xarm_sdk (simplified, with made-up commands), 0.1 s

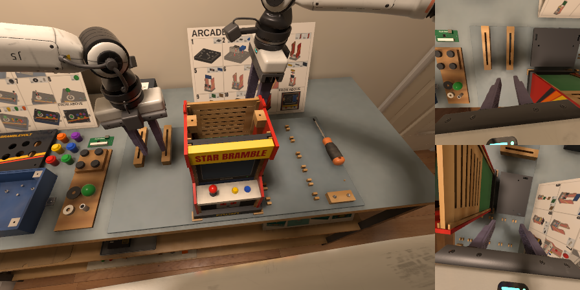R 532 -164 177, 0 5 -100, 100 -3 0, 68. L 463 117 124, 0 -3 -100, 12 -99 3, 35. Base. Head -8 54. Camera 142 -10 547, 58 -8 -81, -14 -99 0
right.set_servo_cartesian([532.1, -163.9, 177.1, -180.0, -2.9, 88.2])
right.set_gripper_position(449)
left.set_servo_cartesian([463.4, 117.0, 123.6, 178.1, 0.5, 6.9])
left.set_gripper_position(233)
base.move(0.0, 0.0, 0.0)
head.move(-8.0, 54.0)

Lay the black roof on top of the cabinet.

right.set_servo_cartesian([539.1, -170.9, 126.1, -180.3, -2.9, 88.1])
right.set_gripper_position(467)
left.set_servo_cartesian([484.4, 108.0, 111.6, 178.3, 0.9, 23.9])
left.set_gripper_position(465)
